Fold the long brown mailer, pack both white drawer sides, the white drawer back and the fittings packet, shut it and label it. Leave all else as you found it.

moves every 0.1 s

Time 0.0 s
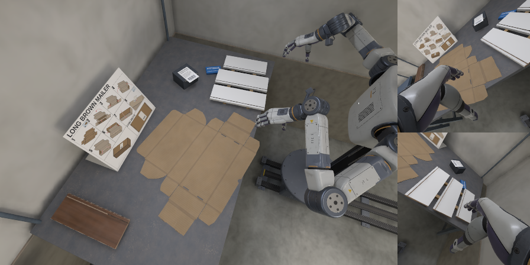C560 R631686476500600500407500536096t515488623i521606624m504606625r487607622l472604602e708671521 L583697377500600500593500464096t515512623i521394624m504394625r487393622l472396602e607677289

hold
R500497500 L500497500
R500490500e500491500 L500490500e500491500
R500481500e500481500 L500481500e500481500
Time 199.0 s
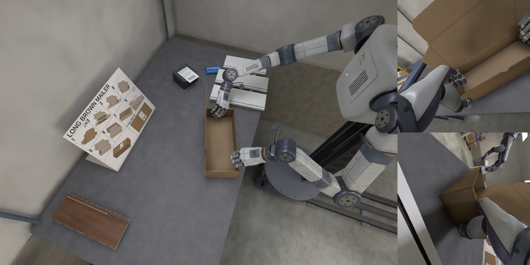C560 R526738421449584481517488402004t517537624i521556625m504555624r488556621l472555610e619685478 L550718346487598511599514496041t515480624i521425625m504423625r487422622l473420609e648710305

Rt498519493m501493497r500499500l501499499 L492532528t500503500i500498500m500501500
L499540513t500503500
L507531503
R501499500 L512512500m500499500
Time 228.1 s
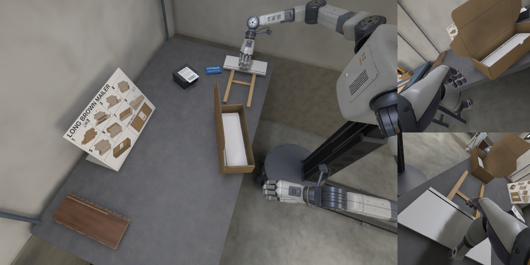C560 R580731518501600499474499403096t515477617i521616618m504617619r487617615l472612597e657656527 L579715310479595522595526481045t515483624i521423625m504423625r487422622l473420609e693682279

hold
hold
R502506501t499499499i500501499m500501499r500501499l500503497
R503512501
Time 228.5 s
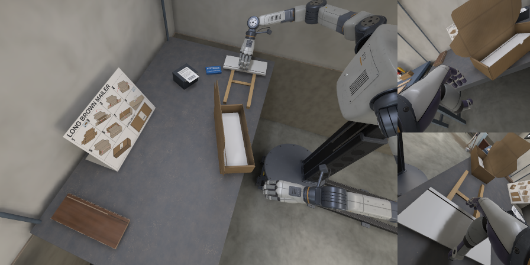C560 R580731518500600500474500404096t515477617i521616618m504617619r487617615l472612597e657656527 L579715310478595522595526481045t515483624i521423625m504423625r487422622l473420609e693682279

R503514500
R501513499t500500499
R500512499
R500512500
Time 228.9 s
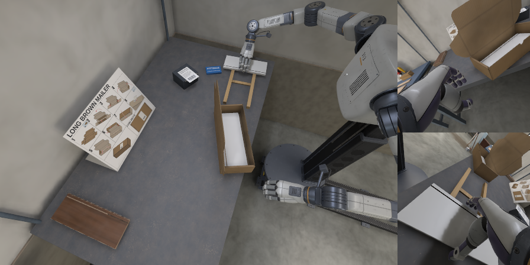C560 R581737518500600500474500403096t515477616i521617617m504618618r487618614l473612596e656659526 L580715310478595522595526481045t515483624i521423625m504423625r487422622l473420609e693682279

R500508501
R500503500
hold
Rt500502502i500495503m500494504r500495504l499494505
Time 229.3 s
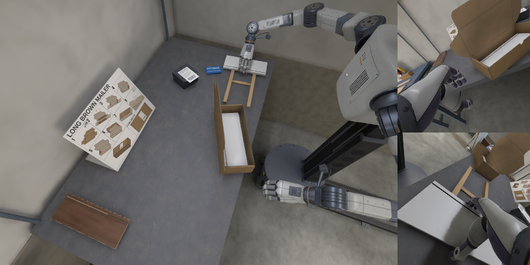C560 R581739518500600500474500404096t515477616i521617617m504618618r487618615l473612596e656660526 L580715310478595522595526481045t515483624i521423625m504423625r487422622l473420609e693682279

Rt500509506m500490506r500490506
Ri500495503m500495503r500495503
Rt500503502i500496503m500495503r500494503
Rt501507502i500498501m500499500r501500500l500499501
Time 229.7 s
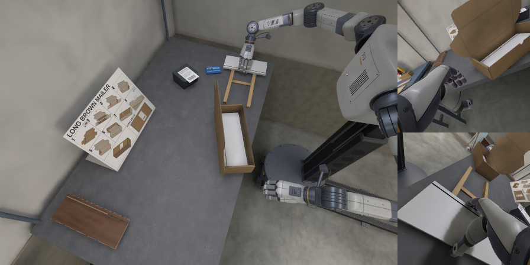C560 R581738518500600500474500404096t514481620i521613621m504611623r487611619l472605602e656659526 L580715310478595522595526481045t515483624i521423625m504423625r487422622l473420609e693682279

Rt501519504i500492502m500495501r500498501
R500500500t501529506i500487504m500492501r500497501
R500497500r500496501
R500492500t500529505i499485505m500490502r500494502
